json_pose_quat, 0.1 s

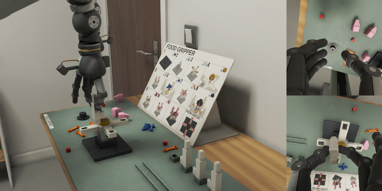R 399 -25 172, 0 0 -100, -24 97 0, 11, tips 0 -16 144, 23 79 145, 0 13 145, -23 88 141. L 501 295 179, 0 1 -100, 27 -96 -1, 28, tips 0 24 145, 23 -22 146, 0 -22 146, -23 -21 146. Base. Camera 172 -856 479, 40 86 -32, 90 -43 -4
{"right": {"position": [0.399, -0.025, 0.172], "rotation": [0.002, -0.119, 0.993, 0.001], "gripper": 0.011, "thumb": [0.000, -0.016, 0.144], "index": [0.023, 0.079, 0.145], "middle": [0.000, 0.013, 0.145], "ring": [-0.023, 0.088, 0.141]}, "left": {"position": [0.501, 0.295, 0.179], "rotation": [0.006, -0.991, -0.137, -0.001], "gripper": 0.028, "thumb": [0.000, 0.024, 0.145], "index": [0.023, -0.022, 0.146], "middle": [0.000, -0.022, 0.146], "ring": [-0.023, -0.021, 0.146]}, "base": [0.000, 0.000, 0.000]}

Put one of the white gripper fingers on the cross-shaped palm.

{"right": {"position": [0.371, -0.003, 0.168], "rotation": [-0.002, -0.015, 1.000, 0.001], "gripper": 0.000, "thumb": [0.000, 0.008, 0.132], "middle": [0.000, -0.021, 0.125], "ring": [-0.023, 0.090, 0.140]}, "left": {"thumb": [0.000, 0.023, 0.145], "ring": [-0.023, -0.022, 0.146]}}
